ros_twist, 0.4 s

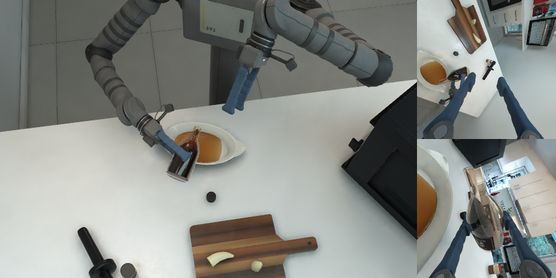R 557 4 122, 42 90 -7, 18 -1 98, 75. L 510 131 442, 69 -16 -71, 68 -22 70, 55. Camera 1163 239 1506, -45 -12 -89, -29 96 2

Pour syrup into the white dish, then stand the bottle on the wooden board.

right_twist: {linear: {x: 0.000, y: 0.000, z: 0.000}, angular: {x: 0.00, y: 0.00, z: 0.00}}
right_gripper: {position: 0.062}
left_twist: {linear: {x: 0.000, y: 0.000, z: 0.000}, angular: {x: 0.00, y: 0.00, z: 0.00}}
left_gripper: {position: 0.055}
